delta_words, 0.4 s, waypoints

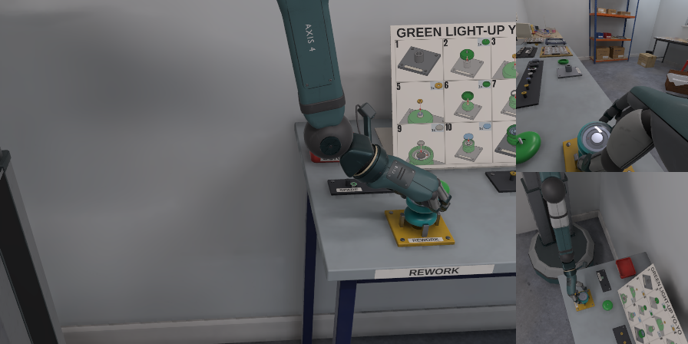R 278 563 791, 40 79 47, 78 -2 -63, 35, tips 16 11 125, 15 79 125, 7 43 74. Camera 627, -1 53 85, 100 2 0

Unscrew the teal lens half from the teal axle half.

R right 1 up 1 away 3 tipnear 33 ccw 35 tipleft 13 close 16t500515499i501484498m500500495
